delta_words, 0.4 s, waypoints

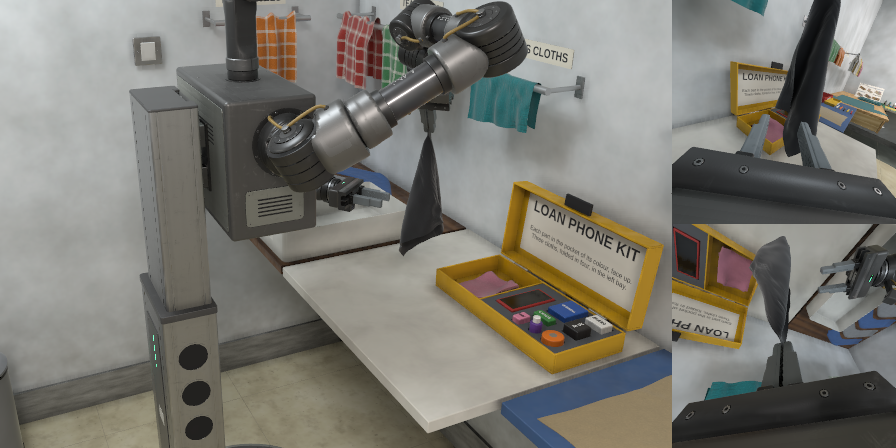R 216 448 1617, 19 87 47, -93 1 36, 2. L 118 661 1701, 90 2 -44, -44 0 -90, 40. Base. Camera 1648, 0 39 92, 100 -1 0

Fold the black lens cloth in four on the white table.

R right 0 tipaway 0 close 2 L right 49 down 10 near 24 tipnear 1 ccw 5 tipright 1 B500500500
